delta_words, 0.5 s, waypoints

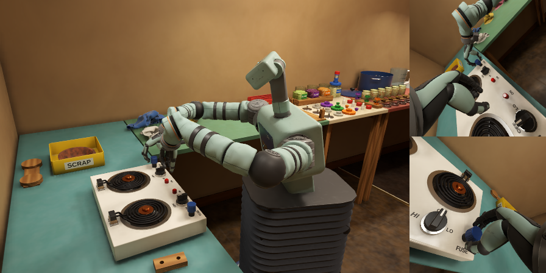R -204 565 1151, 1 100 0, -99 1 -15, 34, tips 12 16 104, 20 63 105, 5 63 105. L -115 481 920, 0 100 0, 49 0 -87, 22, tips 13 -22 104, 17 -57 106, 3 -57 106. Base. Camera 663, 0 37 93, 100 -1 0

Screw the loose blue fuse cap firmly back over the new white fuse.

R left 1 ccw 62 open 1t500500500i500500500m500500500 L right 0 tipaway 0 open 1t500500500i500500500m500499500 B500500500
